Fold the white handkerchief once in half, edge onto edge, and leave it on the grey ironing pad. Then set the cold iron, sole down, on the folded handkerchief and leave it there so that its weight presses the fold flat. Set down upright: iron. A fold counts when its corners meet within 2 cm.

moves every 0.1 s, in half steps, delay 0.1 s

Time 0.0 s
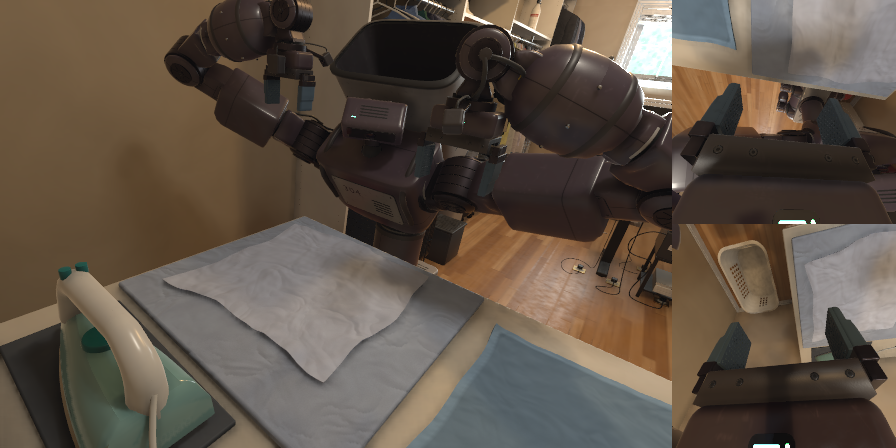C525 R476529463500600501577500436094e407512506 L549541386500600500423500564094e627531369

hold
R500502500 L500502500
R499502498e501496506 L499502498e505492504
R499502498e502490512 L499502498e508484510
Re504484519 Le512474514
R500502500e505480522 L500502500e515468519
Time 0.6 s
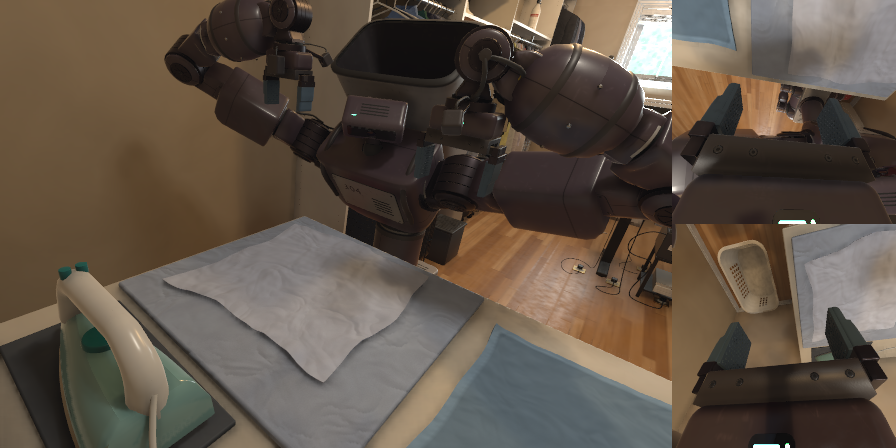C525 R476529463500600501577500436094e407511507 L549542385500600500423500564094e628529370

Re507476528 L499504498e517460523
R497504499e510472531 Le517456523
Re512468534 L498502501e516448525
Re515464535 Le517444527
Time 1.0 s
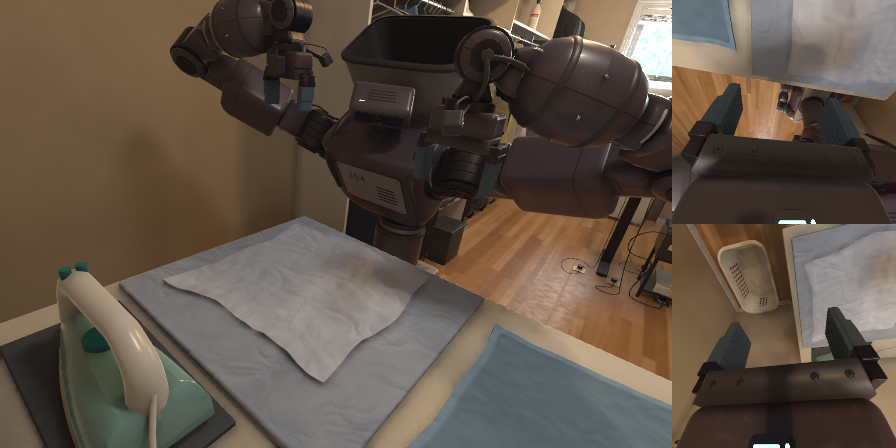C525 R476529463500600501577500436094e409506513 L549542385500600500423500564094e632521374

Re517462534 Le515442526
Re518462531 Le512442525
Re517464527 L499500498e510442522
Re517462527 Le508440523
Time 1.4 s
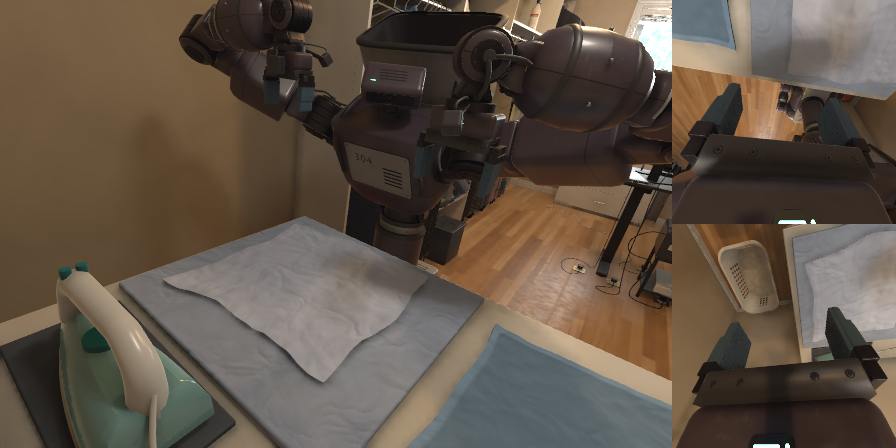C525 R476529463500600501577500436094e412498520 L549542385500600500423500564094e635509379

R500500500e519462526 Le505442522
Re516466521 L500498500e505448518
R499500498e513472516 Le501458513
R499498498e512476514 L500498500e501466511
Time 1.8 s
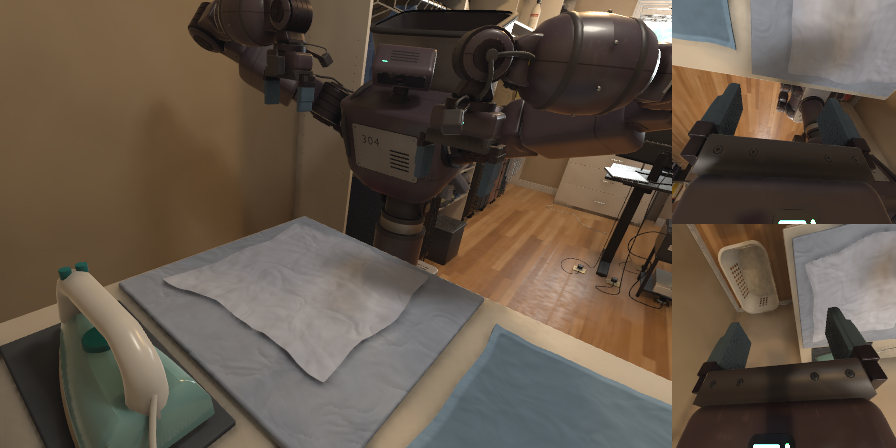C525 R476529463500600501577500436094e416490525 L549542385500600500423500564094e636497384

Re509482509 Le500474509
R500496500e507486508 L500496500e501480506
Le504492503
L500498500
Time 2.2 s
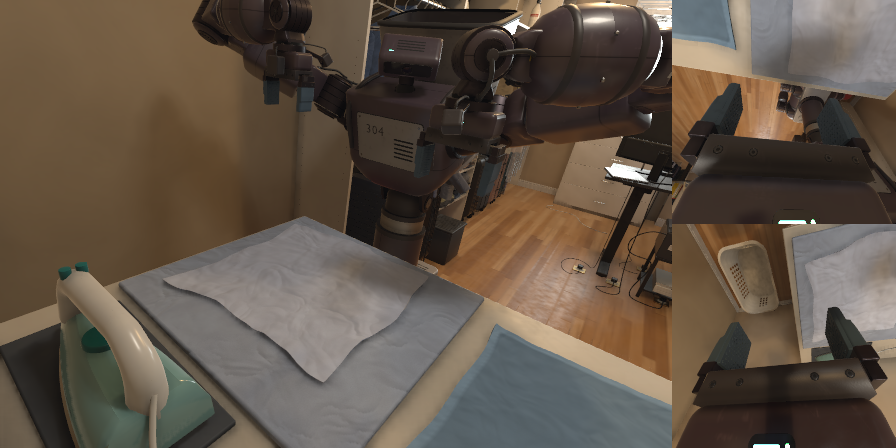C525 R476529463501600501577500436094e418486528 L549542386500600500423500564094e636491386

hold
hold
hold
hold
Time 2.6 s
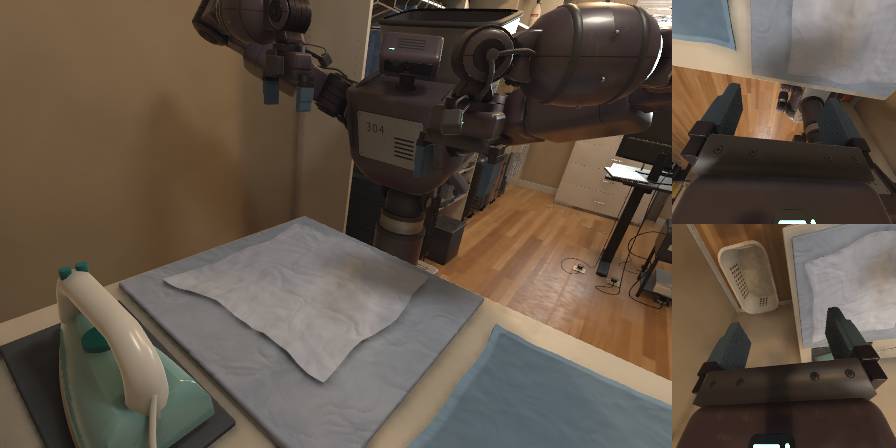C525 R476529463501600501577500436094e418486528 L549542385500600500423500564094e636491386

R503514498501510502496 L501510506500512500496
R507532492501522502488 L500524509500526500488
R510552485500536500500 L503540514500540500500
R513566482497546499487e501512470 L504550519500552500479
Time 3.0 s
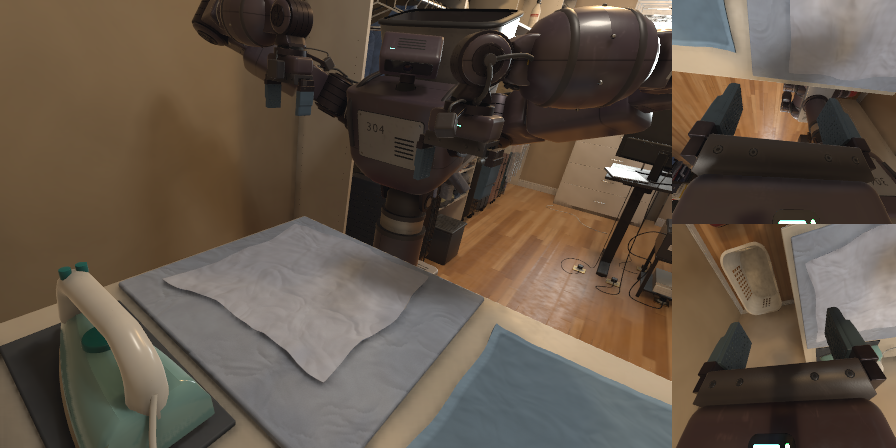C525 R477532463500600501572501430086e418487526 L549544387500600500429500571094e636491385

R515576482498554501500e502512462 L504560523500560500500
R516580480498558501491e504516454 L503562526500564500482
R517584477500560500500e502522451 L505564525500566500500
R518582479500558500491e503526448 L502564524500566500491
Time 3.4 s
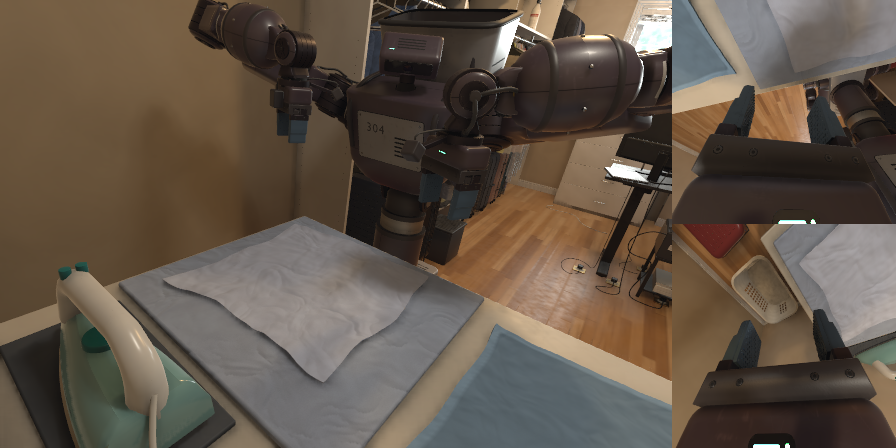C525 R480548458500600501540501409064e418490518 L550557391500600500465500594064e635494384

R517582481498558501500e503532448 L505564525500566500500
R516584480498560501490e507534446 L505564525500566500491
R517582477497560499500e508534448 L504564523500566500500
R518580479497558499493e509538449 L505564525500564500493
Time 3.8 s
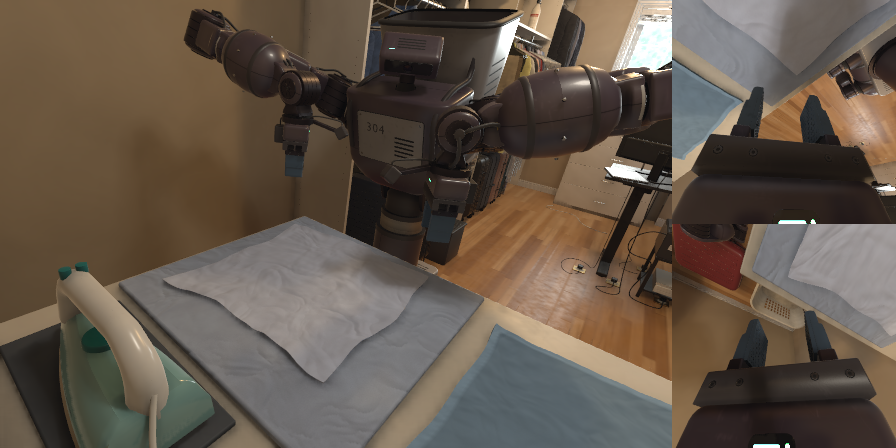C525 R483566454499600501498501400045e419496506 L551570397500600500514500599046e632497381

R514576481500554500500e509540451 L502558524500560500500
R511566483500548500497 L502550520500552500497
R509550488498536501500 L502538515500540500500
R507532492498524501500 L503526510500526500500
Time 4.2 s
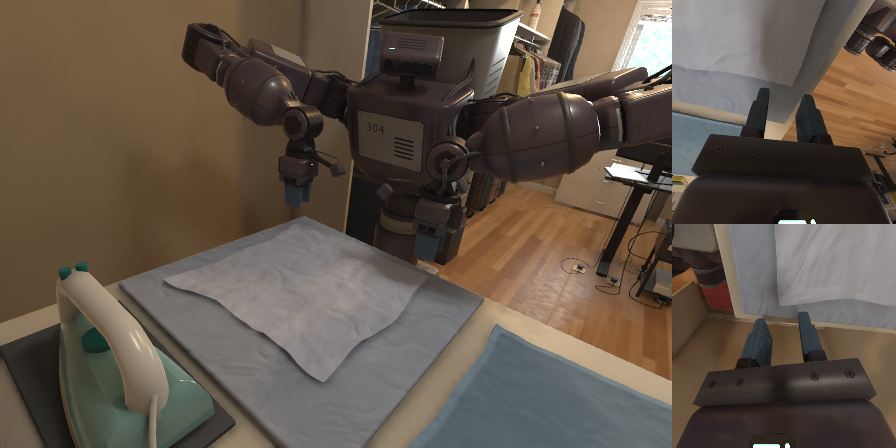C525 R486582450500600501459501409035e420505496 L551583402500600500555500583036e627500377

R504514495 L501512506500512500500
R502504499
hold
R500500500500500500500 L502500499500500500500
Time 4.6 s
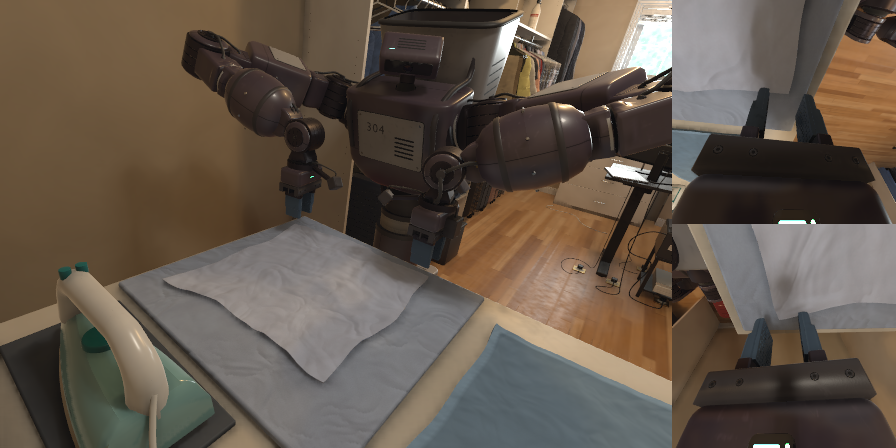C525 R487587448499600501449501414035e421507493 L552587403500600500565500576036e625502376

hold
hold
R501500502 L498502501
R502510503500498500500 L499510503
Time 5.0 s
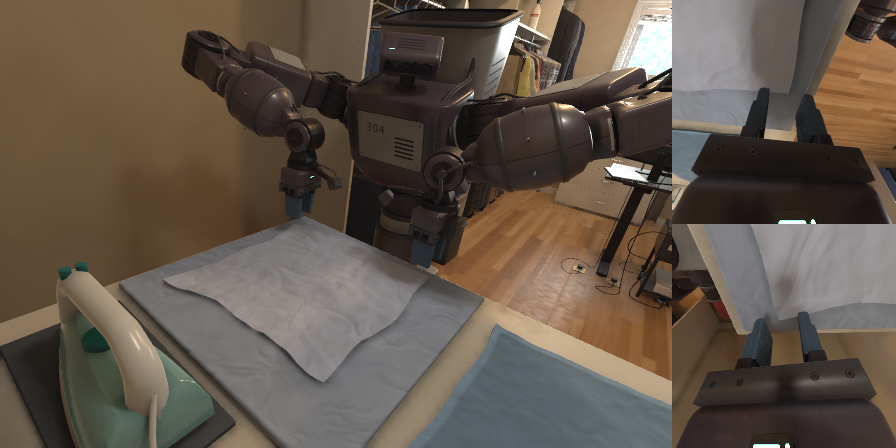C525 R487587449500600501449501414035e421508493 L552587403500600500565500576036e626502376

R502520503500494500500 L500518504
R503526505500492500500 L500524504500502500500
R503526505500492500500 L498526505
R501524506500494500500 L498524505
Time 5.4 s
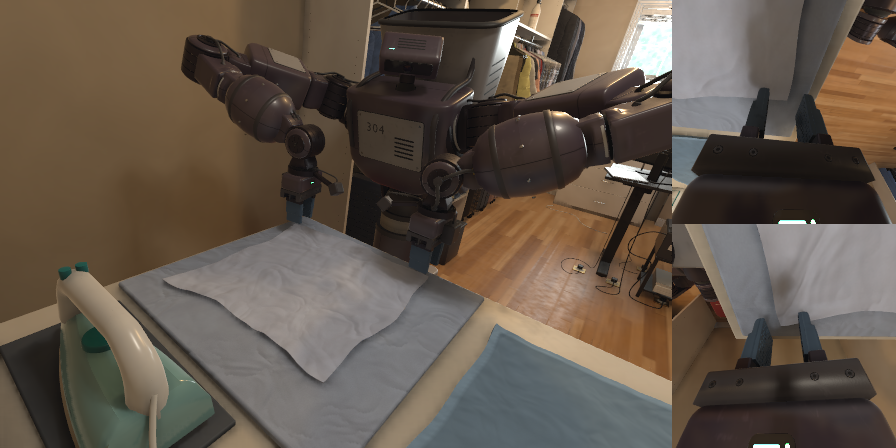C525 R488591449500600501453501412035e421510492 L552591404500600500566500575036e624503375

R500520504500496500500 L499520503
R501516502 L500514500
R502512499 L500512500
R499510498 L500510500
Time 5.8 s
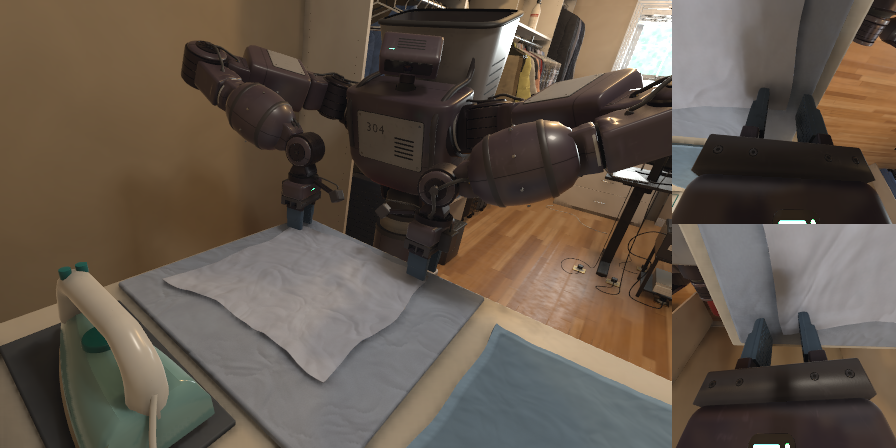C525 R488595450500600501455501411035e421513491 L552595404500600500566500575036e622505374

R500510500 L500510500
R500508500 L500508500
R501508502 L500508500
L500508500
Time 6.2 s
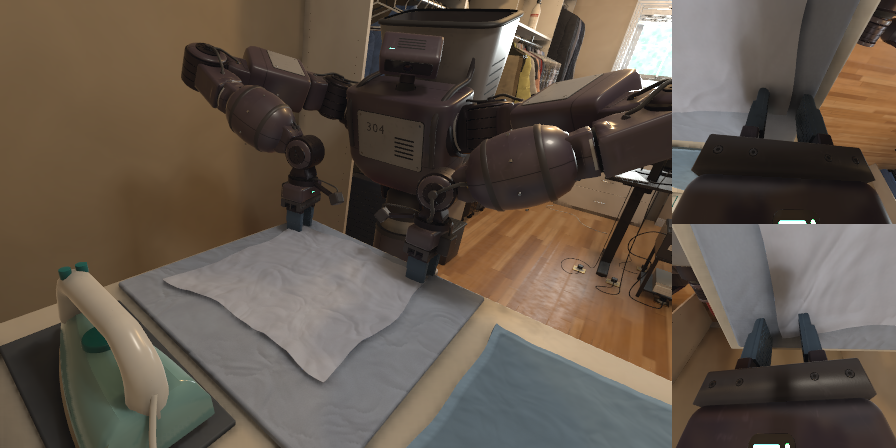C525 R488596450499600500455500411035e421514491 L552597405500600500566500575036e621507373

R500506500 L500508500
hold
L500506500
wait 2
R500506500502500499492 L499506498502502499492
R498504497 L497504495
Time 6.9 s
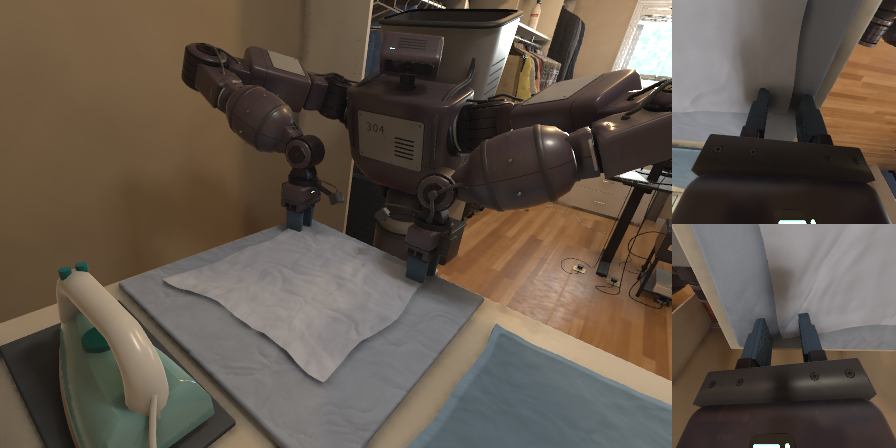C525 R488596450499600500455500411035e421515491 L552597405500600499566501575036e620507373

R496504493502500499483 L494504494502500499483
R494504490 L492504490
R494504490502500499479 L493504492500500500480
R497504495 L495504496
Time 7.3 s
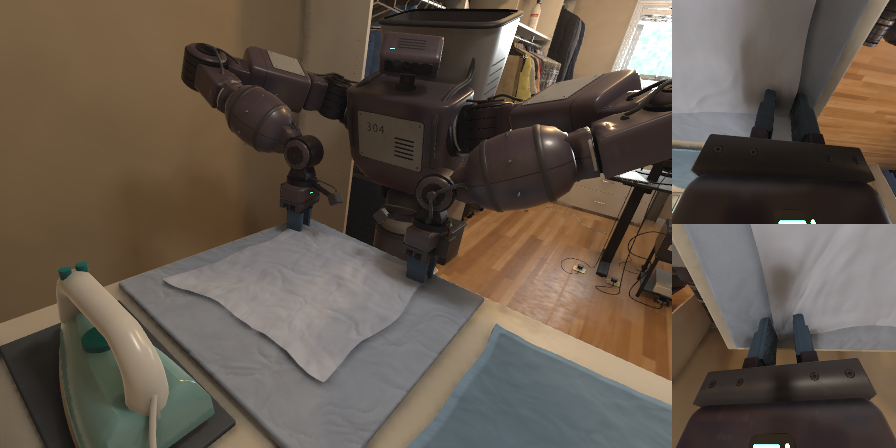C525 R487596448500600500455500411018e421515491 L550597403500600500566500575018e620507373

R497504495500500500495 L495504496502500499495
R495504491500500500495 L493504492502500499495
R496504493 L494504494
L497504495
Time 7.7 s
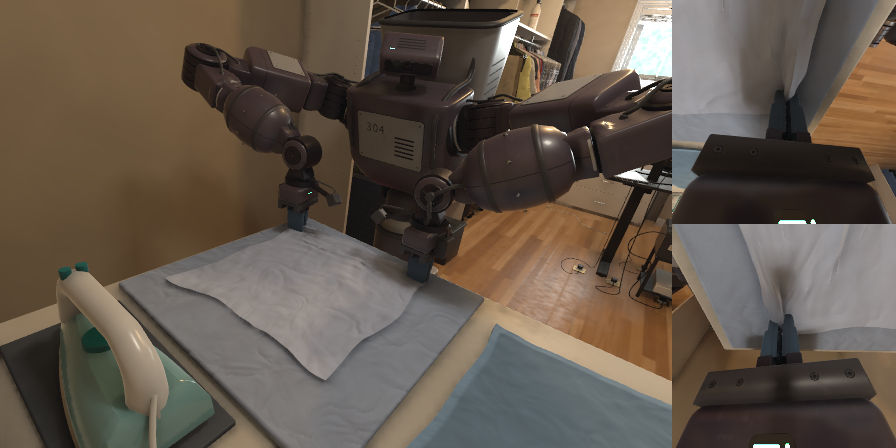C525 R487596447500600500455500411003e421515491 L550597402500600500566500575003e619507373

hold
hold
hold
R489486483 L489486485
R480466468 L477466471
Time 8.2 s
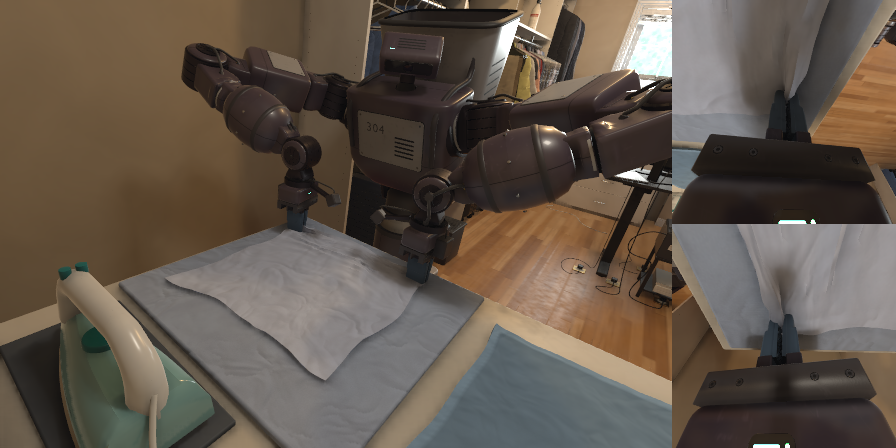C525 R487596447500600500455500411003e421515491 L549597402500600500566500575003e619507373

R468444451 L467444457
R460432444 L460430449
R455426436 L455426440
R452430430e509466500 L451430436e483472503
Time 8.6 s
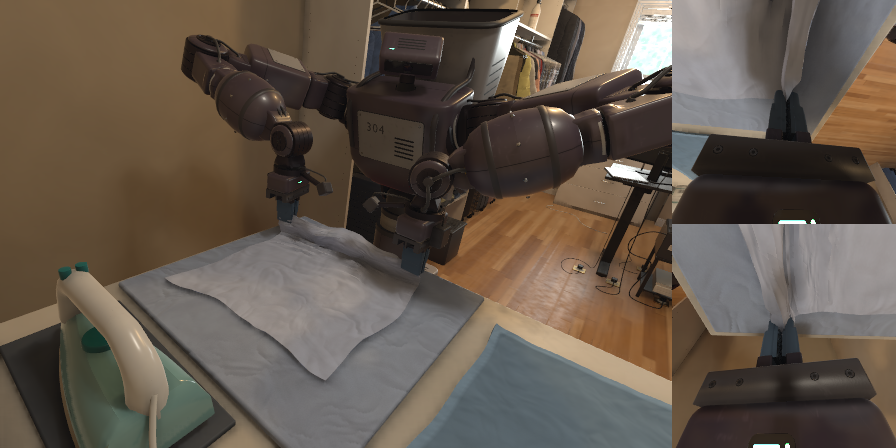C525 R480586438500600500455500411003e421509493 L543586393500600500566500575003e619502374

R450432427500502500500e512470493 L450434434e476474502
R448434428500506500500e514476488 L449436432500498500500e472480499
R448450428500514500500 L449452430500492500500e465488494
R448470428500520500500 L450470431500488500500e461494492
